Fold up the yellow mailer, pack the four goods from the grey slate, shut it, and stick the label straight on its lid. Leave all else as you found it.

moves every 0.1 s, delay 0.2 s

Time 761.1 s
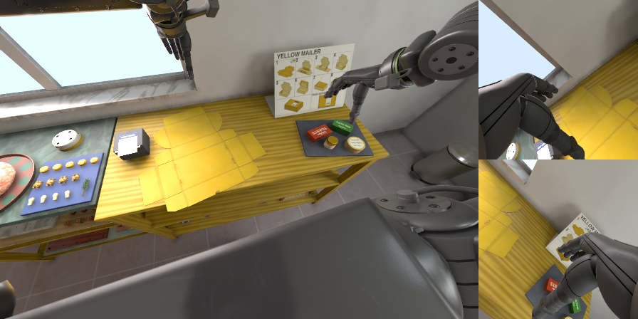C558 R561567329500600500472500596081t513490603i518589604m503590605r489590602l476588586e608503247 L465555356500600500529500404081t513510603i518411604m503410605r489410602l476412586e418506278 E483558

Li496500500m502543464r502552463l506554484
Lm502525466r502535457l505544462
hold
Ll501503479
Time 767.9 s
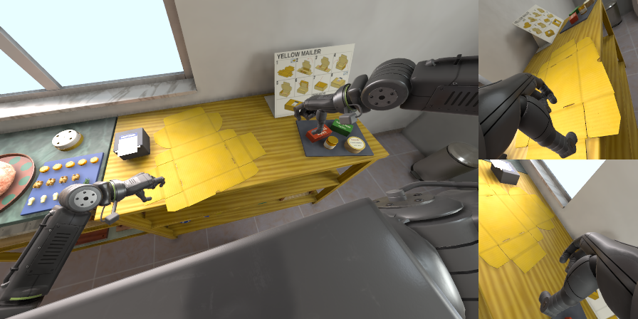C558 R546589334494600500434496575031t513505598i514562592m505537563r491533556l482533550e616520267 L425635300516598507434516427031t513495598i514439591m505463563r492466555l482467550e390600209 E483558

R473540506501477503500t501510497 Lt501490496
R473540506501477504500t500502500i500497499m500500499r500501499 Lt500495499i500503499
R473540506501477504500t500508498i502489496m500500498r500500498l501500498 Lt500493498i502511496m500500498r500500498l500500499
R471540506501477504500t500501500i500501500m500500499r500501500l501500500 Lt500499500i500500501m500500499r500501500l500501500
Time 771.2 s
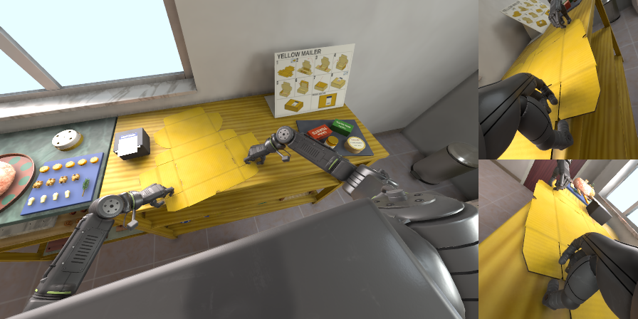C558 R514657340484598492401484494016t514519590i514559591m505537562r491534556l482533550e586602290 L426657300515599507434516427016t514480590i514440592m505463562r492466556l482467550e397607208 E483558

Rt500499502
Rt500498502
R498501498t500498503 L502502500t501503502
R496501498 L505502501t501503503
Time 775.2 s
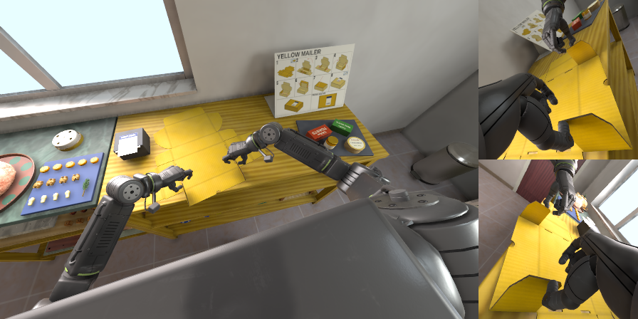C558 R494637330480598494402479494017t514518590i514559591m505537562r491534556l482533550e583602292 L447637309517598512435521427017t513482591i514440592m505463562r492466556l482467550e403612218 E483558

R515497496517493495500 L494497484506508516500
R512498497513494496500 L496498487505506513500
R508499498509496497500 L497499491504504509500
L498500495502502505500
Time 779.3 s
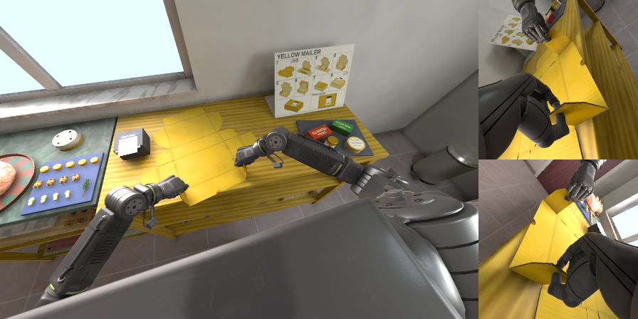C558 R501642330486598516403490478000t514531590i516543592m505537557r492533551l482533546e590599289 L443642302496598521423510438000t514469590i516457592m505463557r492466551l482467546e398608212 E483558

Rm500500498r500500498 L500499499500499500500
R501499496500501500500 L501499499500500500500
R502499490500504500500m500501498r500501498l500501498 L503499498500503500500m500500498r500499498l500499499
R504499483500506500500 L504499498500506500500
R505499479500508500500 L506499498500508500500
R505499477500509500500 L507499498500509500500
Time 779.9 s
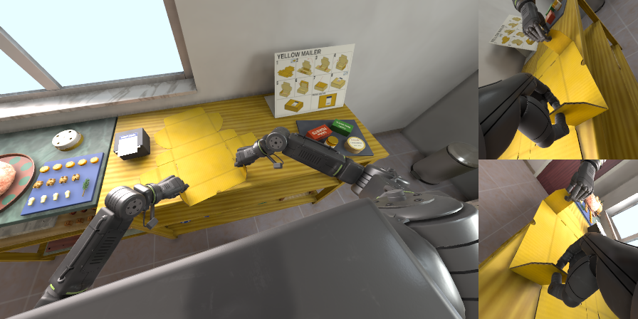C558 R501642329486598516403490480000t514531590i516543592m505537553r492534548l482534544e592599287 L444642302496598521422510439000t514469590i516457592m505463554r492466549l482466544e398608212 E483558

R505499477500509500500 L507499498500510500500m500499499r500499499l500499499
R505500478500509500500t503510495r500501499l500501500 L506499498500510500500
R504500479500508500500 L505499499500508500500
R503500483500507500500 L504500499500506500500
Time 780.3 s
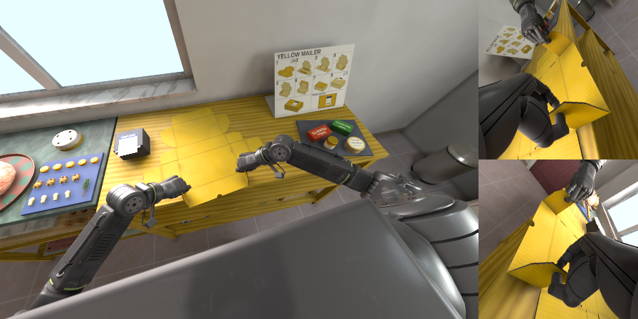C558 R503642322488598518401490490000t514531590i516543592m505538553r492534548l482535543e596598282 L446642302498598521415510447000t514469590i516457592m505463553r492465548l482465543e396607215 E483558

R502499489
hold
hold
hold
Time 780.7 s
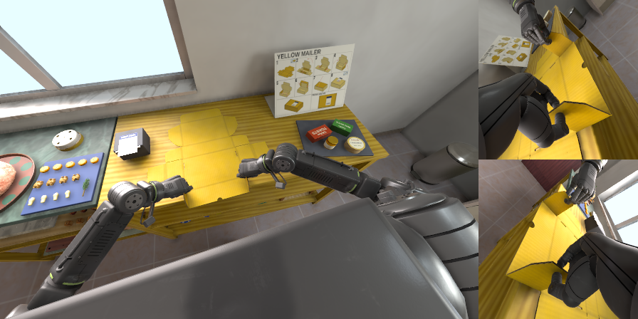C558 R504642317490598518401490497000t514531590i516543592m505538553r492535547l481535543e598598279 L447642302500598522412510453000t514469590i516457592m505462552r492465547l482465543e396607216 E483558

Rt502507496i502492494r500501500 Lt502493497i502508495r499499500
Rt501503499i501497498 Lt501497499i501503498r500499500
Rt500499500i500501500r500499500 Lt500501500i500499500r500501500
Rt500498500r500499500 Lt500502500r500501500
Rt500497500i499502500 Lt500503500i500498500
Rt500497500i499503500 Lt500503500i500497500
Rt500495500i499507500m500500501r500500501l500499501 Lt500505500i499493500m500500502r500500501l500500501
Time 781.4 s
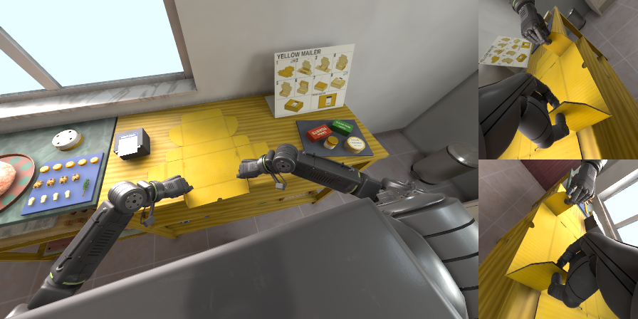C558 R504642317490598518401490497000t514529590i516544592m505538553r492535547l481535543e598598279 L447642302500598521412510453000t514471590i516456592m505462552r492465547l482465543e396607216 E483558

R500500499t500490501i499513499m500500502l500500502 Lt500510501i498487500m500501505r500502502
Rt500490500i499513499m500500505r500499505l500499503 Lt500510500i498487499m500502506r500501505l500502504
Rt500494500m500500505r500499504l501498505 Lt500506500m500501506r500501504l500501503
Rt500499500i499504500m500500505 Lt500501500m500500505l501502505
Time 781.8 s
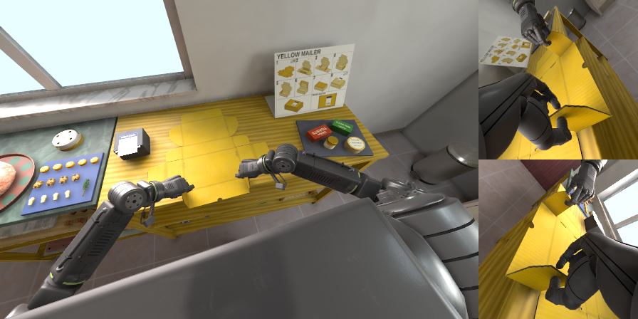C558 R504642317490598518401490497013t513520591i515556592m505538555r492534549l481535545e598598279 L447642302500598521412510453013t514480591i515445592m505463557r492467549l482465544e396607216 E483558

Rm500500504r500501503l500500502 Lt500499500r500500502
Rm500499504r500501503l500500501 Lm500500502
Rl500500501 Lm500500501r500500502
R501498499l501499502 L500498499m500500501r500500502l500500501
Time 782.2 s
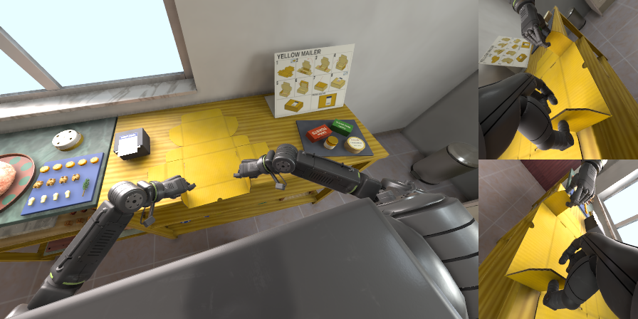C558 R504642317490598518401490497016t513519591i514560591m505537561r492534553l482534548e598598279 L447642302500598521412510453016t514481591i514440591m505464561r492467553l482467549e396607216 E483558

R504490500r500499501l500500501 L497491498
R507482502l500500501 L493482497e494496500
R510478505498501501500 L489478499498498498500e492494501
R510480509494503502500 L487480502496497496500
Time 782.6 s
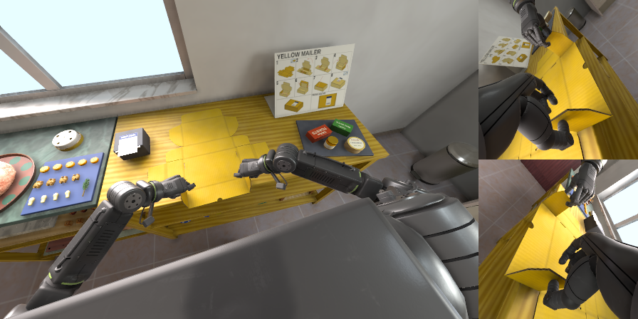C558 R505640317490598518401490497016t513519591i514560592m505537562r492534555l482533550e598598279 L447641301500598521412510453016t514481591i514440591m505464562r492467555l482467550e395607216 E483558

R508488515489505503500 L486488508492494492500
R506496521485507504500 L484496514489493489500
R504502531485508505500 L480502524489492488500
R503506541487508505500 L476506533491492489500
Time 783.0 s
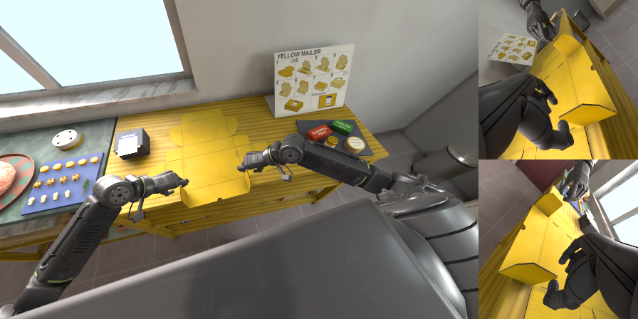C558 R508635321488599509401487503016t513519591i514560592m505537562r492534555l482533550e600593282 L442635303506599514416513448016t514481591i514440591m505464562r492467555l482467550e393605219 E483558

R502511550494506503500 L473511542496494494500
R501515556500503502500 L471515548501496498500
R500517558505501501500 L470517551505499502500
R500518560507500500500 L469518551506500504500
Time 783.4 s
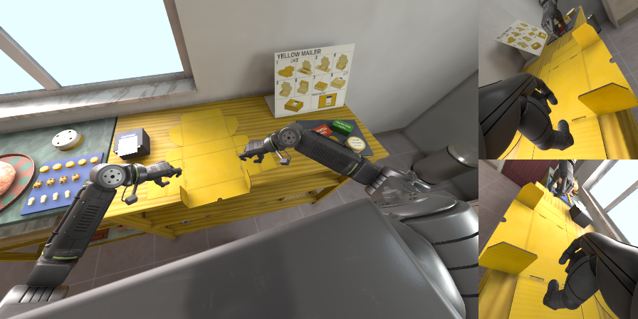C558 R509638336483599499402483512016t513519591i514560592m505537562r492534555l482533550e594596287 L434638316515599508421516441016t514481591i514440591m505464562r492467555l482467550e395606228 E483558

R499518560508501500500 L469517552507500504500
R499518560508501499500 L469517552507499504500
R500518559508501499500 L469518552507499505500
R500517557508500499500 L471517549507499505500
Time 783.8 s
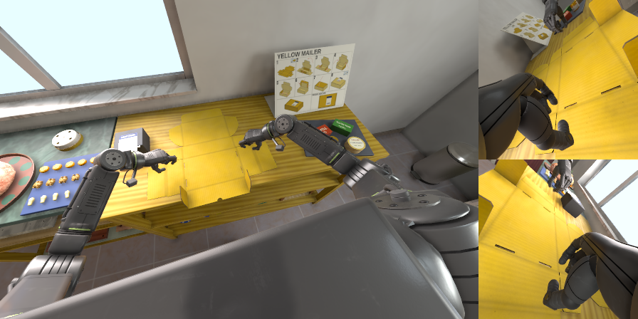C558 R509643354483598505402482511016t513519591i514560592m505537562r492534555l482533550e586599293 L425643331512598513421518442016t514481591i514440591m505464562r492467555l482467550e397606238 E483558

R500514548507500500500 L475514541506500504500
R499510536506500500500 L482510531505500503500
R500506521 L489506518503500503500
hold
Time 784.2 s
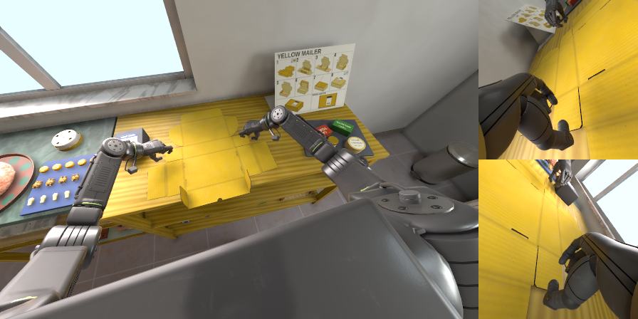C558 R509649372482598512402481510016t513519591i514560592m505537562r492534555l482533550e573599301 L416649347509598519420519443016t514481591i514440591m505464562r492467555l482467550e403603253 E483558

hold
hold
hold
hold
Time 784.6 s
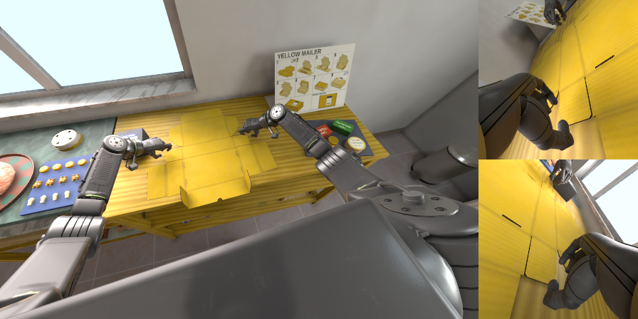C558 R509650376483597515402481509016t513519591i514560592m505537562r492534555l482533550e569599304 L414650351507597521420518443016t514481591i514440591m505464562r492467555l482467550e404601258 E483558

R499507500 L500508500
R498515500 L501515501
R496520500 L502520502
R495519500500501499500 L504519502
R493512498 L507512502
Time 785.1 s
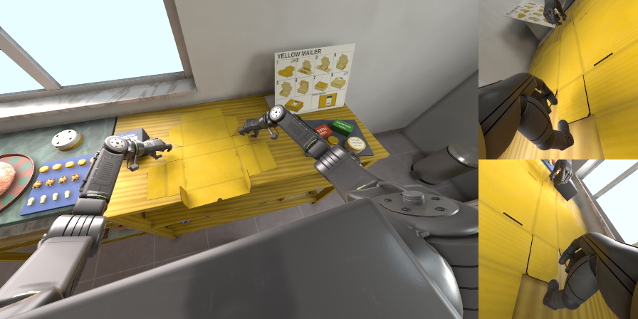C558 R508652377483597515402481509016t513519591i514560592m505537562r492534555l482533550e568599304 L414652351507597521420518443016t514481591i514440591m505464562r492467555l482467550e405601259 E483558

R491505497 L509505502
R492502496 L508502501
R495501498t502499500 L505501501
R496497499 L504497501
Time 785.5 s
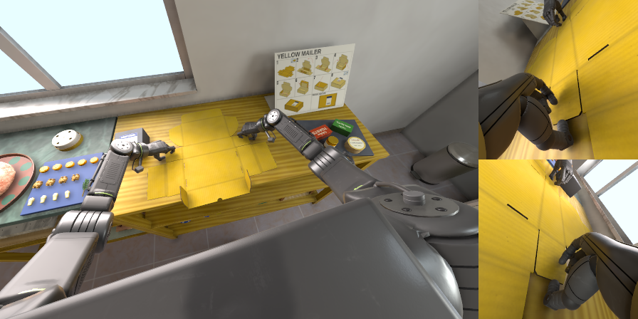C558 R506657377484598515402482510016t513519590i514560592m505537562r492534555l482533550e564600304 L415657352507597521420518443016t513481590i514440591m505464562r492467555l482467550e408601262 E483558

R496492499500500501500t503501500 L503491501500500499500t502499500
R495484498500499502500t504502500 L504484501t503499500
R494477497t503503499 L506477501501500498500t503498499
R490472495500500502500t503504498 L511473500501500498500t503497498
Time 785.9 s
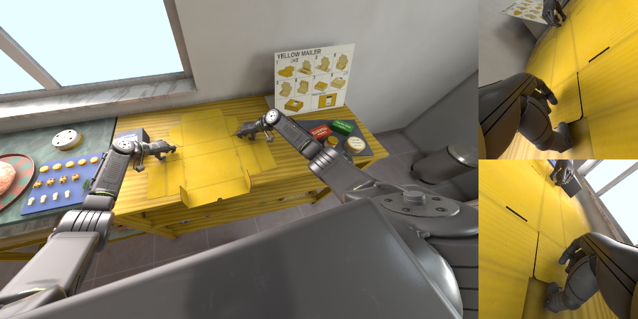C558 R505656377484598515402482510019t513516592i514560592m505537562r492534555l482533550e565600304 L416655353507598521420518443019t512483592i514440591m505464562r492467555l482467550e408601261 E483558

R486470494500500502500t503505497 L516471501501500497500t503495497
R480471493499500503500t504506497 L521472504501500497500
R474475492499499503500t504507497e498495505 L526475506t504494497
R469481490499499503500e493497505 L532481508501501497500t505494498
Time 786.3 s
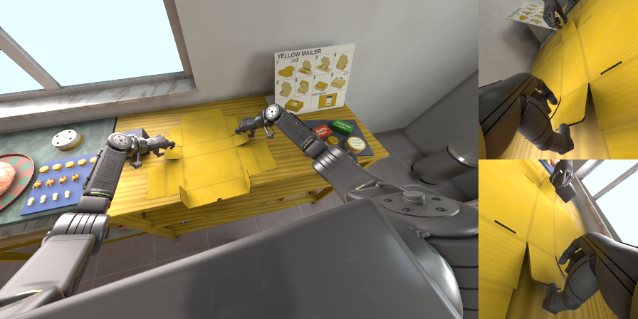C558 R503647376482597515402481509020t512516591i514560592m505537562r492534555l482533550e567599305 L418647353508597522420520443020t512484591i514440591m505464562r492467555l482467550e406601260 E483558

R465487489499500503500t504506499 L535487509t505495499
R463494489499501503500t504504501 L538494510500499496500
R461502489498502503500 L539502510500498497500
R463512489498504503500t503499504 L538512510500495496500t503501503
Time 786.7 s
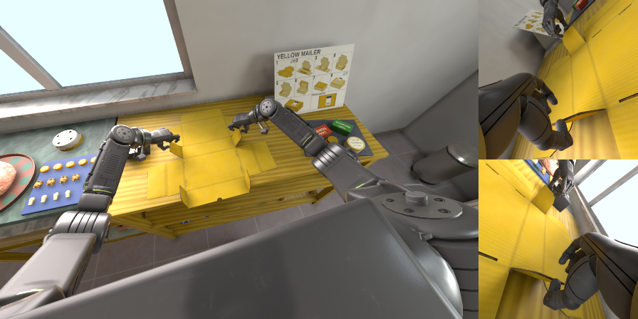C558 R495640375480597514403478509014t513521587i514560592m505537562r492534555l482533550e566598307 L426640356511597523420522444014t513479587i514440591m505464562r492467555l482467550e407601262 E483558

R465520489498506502500t502496505 L536520509500494497500t502504504
R468524490498508502500t500496503 L532524508500492497500t500503504
R471527490499509502500t499496502 L529527506500492498500t499503503
R478529493499507501500t498496501 L523529505500493499500t499503502
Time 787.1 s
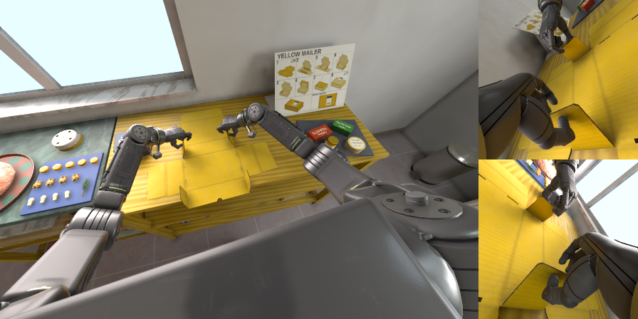C558 R482642371477597513404476513012t517523590i514560592m505537562r492534555l482533550e560600305 L439642359513597523424524440013t517478589i514440591m505464562r492467555l482467550e413603263 E483558

R484528495500505501500 L517528503500495499500t498502501
R491520497t498498500 L509520501t498502501
R496510497500501500500 L504510500t498501500
R499504498
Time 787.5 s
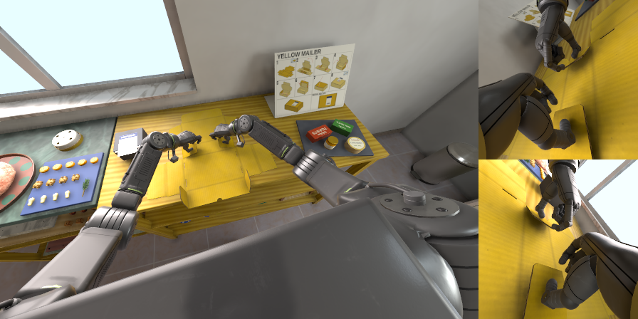C558 R474652369477596513406475521017t516519591i514560592m505537562r492534555l482533550e552604303 L447652362513596523429526434017t516481591i514440591m505464562r492467555l482467550e420606264 E483558

R500502499 L500502500
R504493501500499500500t501499501 L497493499500501500500
R510481502501497500500 L491481497500503500500
R521465505502494500500 L480465493501506501500
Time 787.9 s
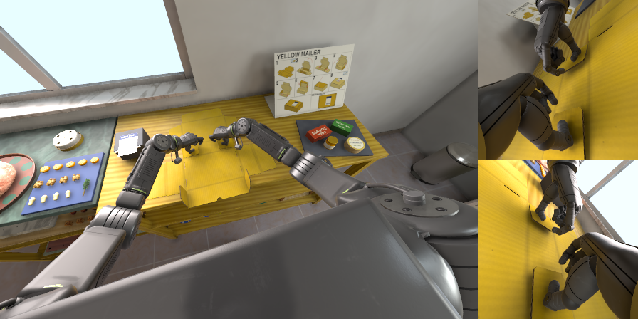C558 R473654369477596513406475522017t513519590i514560592m505537562r492534555l482533550e551604304 L448654362513596523430526434016t513481590i514440591m505464562r492467555l482467550e421606266 E483558

R531454505502491499500t501500501 L470454488501509502500
R540455504499491498500 L463455483498509502500
R545463503495492497500t500501500 L460464480494508500500t500499499
R551478500489495495500 L456478474488505498500
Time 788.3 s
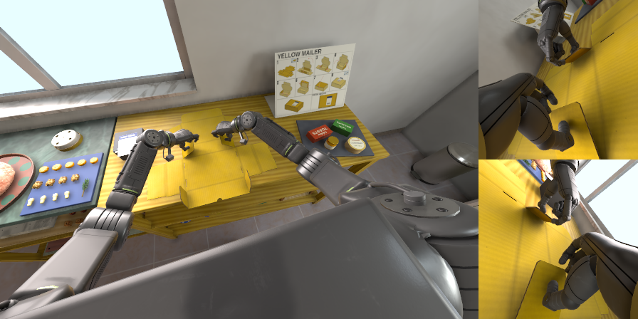C558 R479645369477596513405475517017t514518591i514560592m505537562r492534555l482533550e557602304 L443645360513596523426525437017t514482591i514440591m505464562r492467555l482467550e416605263 E483558

R555491495485497494500 L455491467485503497500e469483492
R559504488487498495500 L455504459487502498500e467488480
R561513481492499497500 L456514453492501499500e468496469
R561520477 L459521448
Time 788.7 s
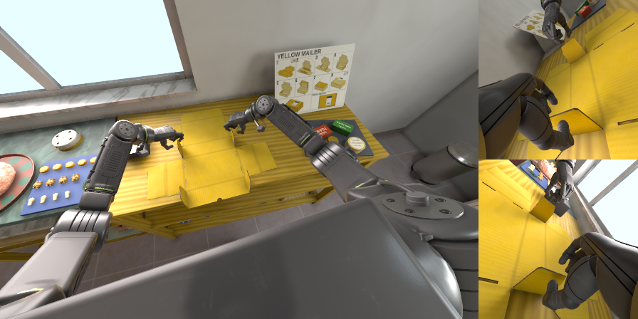C558 R497637369482598501402482512017t514519591i514560592m505537562r492534555l482533550e570596306 L427636350516598510422518440017t514481590i514440591m505464562r492467555l482467550e403599259 E483558

R561523475 L460523447
R560524475 L462524448
R557524476e535497474 L463524451
R548520480 L469520458
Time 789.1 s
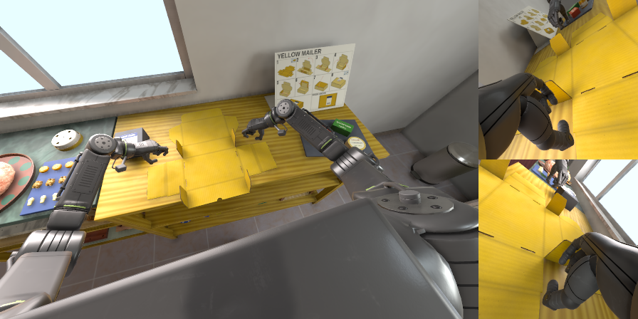C558 R517643362483599497402484513017t514519591i514560592m505537562r492534555l482533550e584597297 L413643334516599506422516440016t514481590i514440591m505464562r492467555l482467550e394600244 E483558

R537515485 L476515467
R522509490 L486509480
R511504495
L498501497
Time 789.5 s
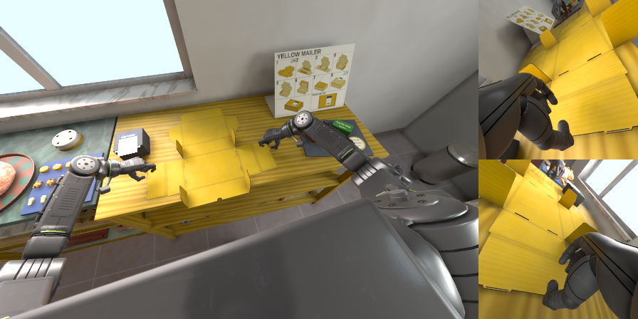C558 R533649356483599496402484513017t514519591i514560592m505537562r492534555l482533550e592596290 L403649321516599505422516440016t514481590i514440591m505464562r492467555l482467550e391600235 E483558

hold
hold
hold
hold
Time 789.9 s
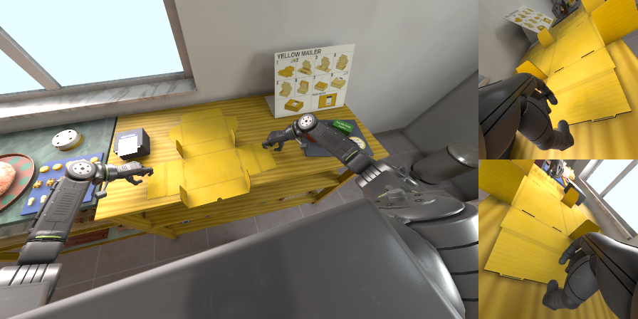C558 R534650355484599496402484513017t514519591i514560592m505537562r492534555l482533550e592596290 L402650319516599505422516440016t514481590i514440591m505464562r492467555l482467550e391600234 E483558

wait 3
R499508498 L501508500
R498516497 L502515500
R496521496499500500500 L504520500
R495519497 L505519500
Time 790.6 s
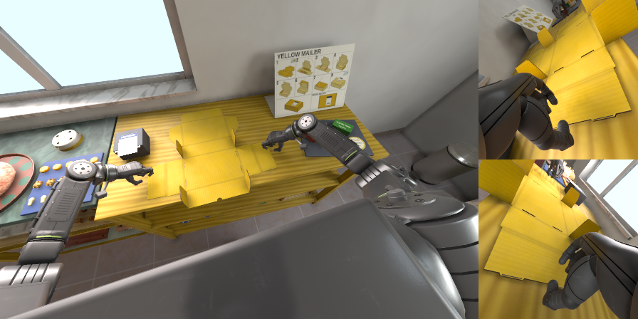C558 R534652355484599496402484512017t514519591i514560592m505537562r492534555l482533550e592597290 L402652320516599505422516440016t514481590i514440591m505464562r492467555l482467550e391601235 E483558

R493513497 L508513501500500500500
R491506496 L509506501
R493502496 L508502501
R495501498 L505501501
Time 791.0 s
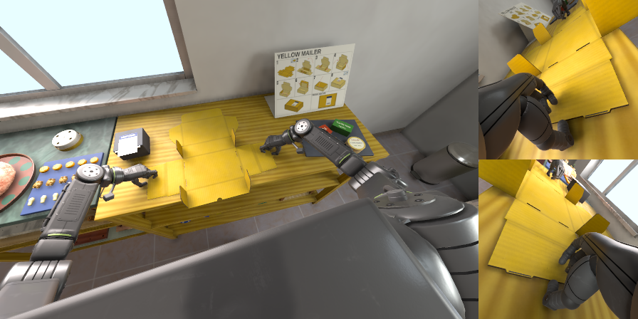C558 R532657354483599495402484513017t513519590i514560592m505537562r492534555l482533550e589599290 L404657320516599505422516440016t514481590i514440591m505464562r492467555l482467550e393603236 E483558

R495498499 L504497502
R495493500t503502499 L504492502t502498500
R494487499t503503499 L505486502
R493481498t504505498 L507481501t503496499
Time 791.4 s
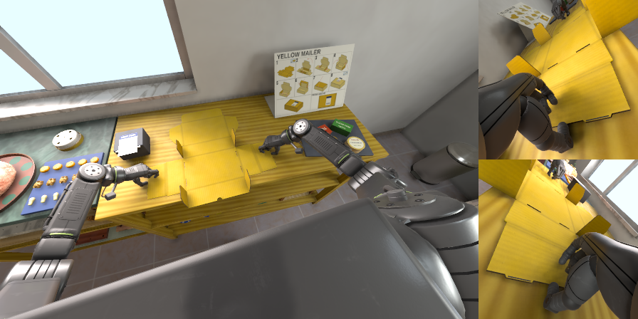C558 R531656354484599495402485513019t512516592i514560592m505537562r492534555l482533550e589599291 L404656321516599505422516440019t512483591i514440591m505464562r492467555l482467550e393603237 E483558

R492478496 L509479501500500499500
R489478495t504507497 L512479501t504494497
R487480495t505508496 L513480503t505492496
R486483496t505509496 L514483503t505491496
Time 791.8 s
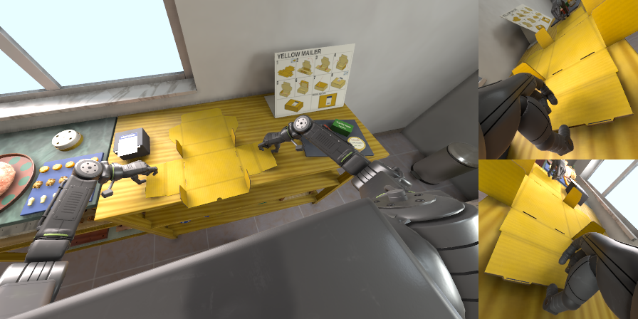C558 R530651354484599495402485512021t512515592i514560592m505537562r492534555l482533550e591597290 L406651321516599505421516440021t512486593i514440591m505464562r492467555l482467550e392602235 E483558

R489489496 L512489502t505491496
R493496497t505509497 L507495500t505490497
R503500500t504508498 L496499497t504491497
R512501503t504508499 L486497494t504492499e491491496
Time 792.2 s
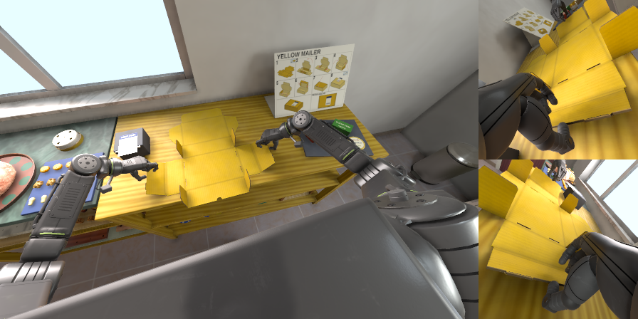C558 R527645354484599495402485512018t514518589i514560592m505537562r492534555l482533550e592596291 L408645322516599505421516440018t513483589i514440591m505464562r492467555l482467550e391601236 E483558

R512500510 L485486494500500500500e485484495
R508498516t499498502 L493474496500501501500t499502502e484481497
R497498520t497495503 L515471503499502503500t497505503
R489499522t497494503 L536475510499504506500
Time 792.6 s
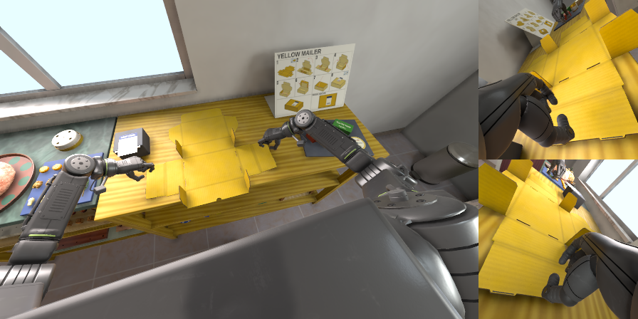C558 R530645355484599495402484513010t518525587i514560592m505537562r492534555l482533550e592595291 L405643321517599504421516440010t517475588i514440591m505464562r492467555l482467550e389598234 E483558

R482500521 L554481517498505508500t498504501
R478501519 L564484521498506509500e508497534
R475501516t499499500 L569487522498506509500e513498541
R474501514 L569490523498506509500e516495545
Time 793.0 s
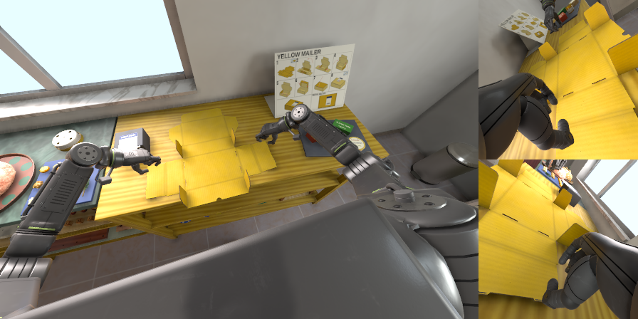C558 R526645363483598495402484513016t515520591i514560592m505537562r492534555l482533550e586596296 L417635324510599502418509444016t514480590i514440591m505464562r492467555l482467550e387595237 E483558

R475501511 L568497524499505507500e522497547
R478501509 L567504526499504505500e530500546
R485500506 L565512527
L562516527
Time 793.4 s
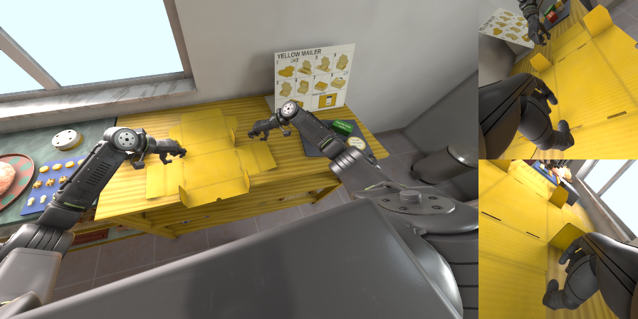C558 R517646368484598495402484513016t514519591i514560592m505537562r492534555l482533550e576597302 L442633333499600499414499449017t514481590i514440591m505464562r492467555l482467550e395594255 E483558

L553516523
L541512518
L524508511
L511504504
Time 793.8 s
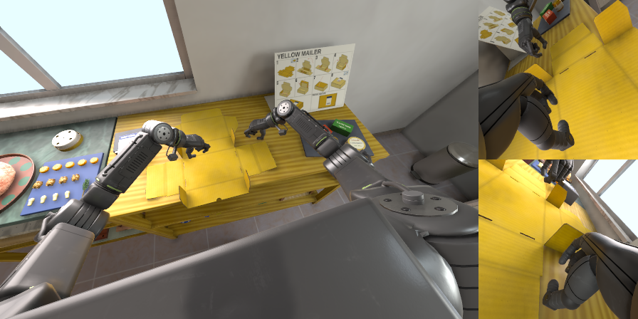C558 R515646369484599495402484513016t514519591i514560592m505537562r492534555l482533550e574597303 L459638341498600498413498450017t514481590i514440591m505464562r492467555l482467550e405596264 E483558

hold
hold
hold
hold
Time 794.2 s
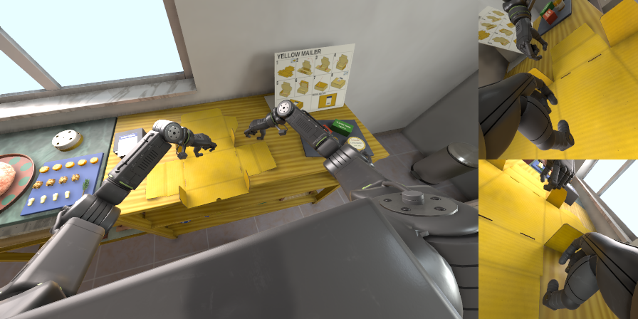C558 R515646369484599495402484513016t514519591i514560592m505537562r492534555l482533550e574597303 L463639343498600499413498450017t514481590i514440591m505464562r492467555l482467550e410597268 E483558

Lt500500501i500499502
Lt500505507i500493509m499499510
Lt500515514i501482514m499488529
Lt501525513i503475511m499463541
Lt501525506i505479504m501451532
Lt498516500i503491500m501459515
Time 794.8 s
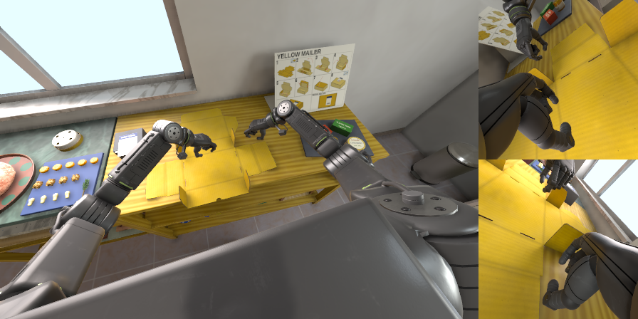C558 R515646369484599495402484513016t514519591i514560592m505537562r492534555l482533550e574597303 L463639343499600499413498450033t514490601i514428603m504460581r492467555l482467550e410597267 E483558

Li504496499m501476502
hold
Li502497499
hold
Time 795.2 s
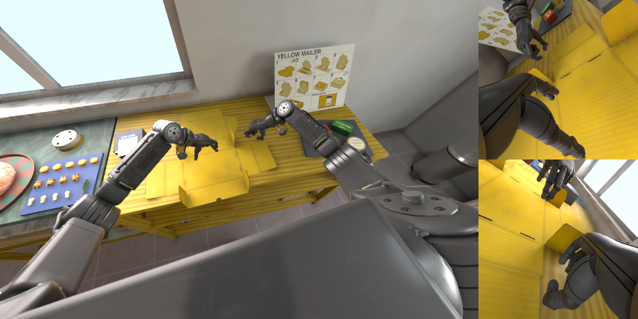C558 R515646369484599495402484513016t514519591i514560592m505537562r492534555l482533550e574597303 L463639343499600499413498450081t513510603i518414605m505415605r492467555l482467550e410597267 E483558

R497499499 L500505499
R494500500 L502514500
R490500500 L504526500
R487501501 L505535500
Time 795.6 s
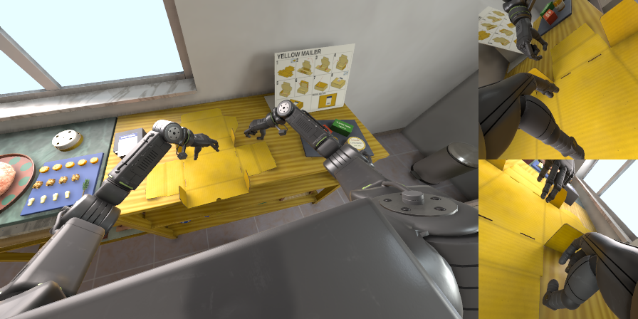C558 R515646369484599495402484513016t514519591i514560592m505537562r492534555l482533550e574597303 L463640343499600499413498450081t512510603i520411604m505411605r492467555l482467550e410597267 E483558

R486500501 L504536500
R486500501 L502530499
R487500501 L500523498
R487501501 L499517497
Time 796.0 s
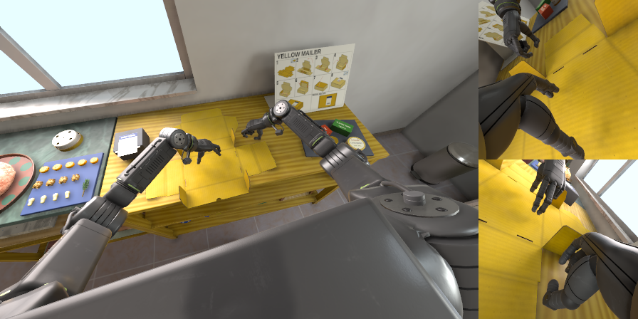C558 R511647369483599495402484513016t514519591i514560592m505537562r492534555l482533550e571597304 L465650343499600499413498450081t512510603i520411604m505411605r492467555l482467550e414600267 E483558

R487501501 L498515497
R486502502
R488501502 L499513498
R489501501 Lm500501503
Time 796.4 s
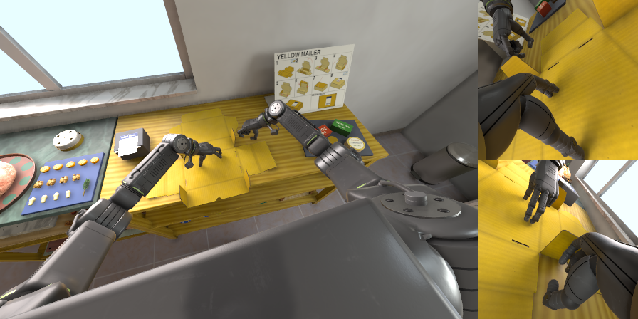C558 R507647371483599495402484513016t514519591i514560592m505537562r492534555l482533550e568597307 L465654344501600501413501450081t512510603i520411604m505410603r492467555l482467550e415602267 E483558

R490501500
R490500499 Lt500499500m500501504
R492500499
Lt501499500
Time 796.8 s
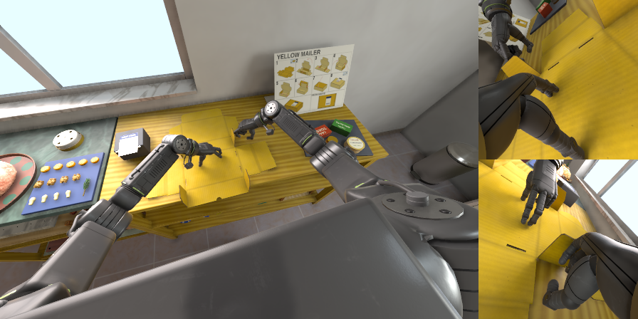C558 R503648371484599495402484513016t514519591i514560592m505537562r492534555l482533550e565597308 L465654345501600502413502450081t512511603i520411604m505410603r492467555l482467550e415602267 E483558

R503500500
R514499501 Lm500502503
R528499498
R541499494 L500513498
